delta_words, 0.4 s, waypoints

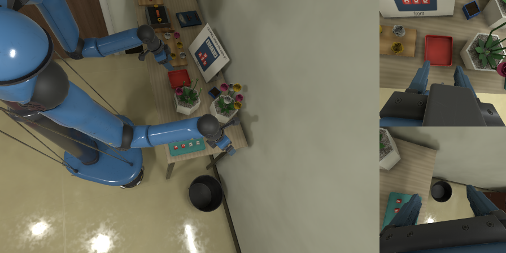R 263 823 268, 50 86 1, 54 -30 -79, 94. L 20 881 707, 49 87 8, 16 -1 -99, 52. Base. Camera 1856, 13 92 38, 99 -14 0

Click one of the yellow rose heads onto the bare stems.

R right 0 L left 14 down 67 away 144 ccw 1 B500500500
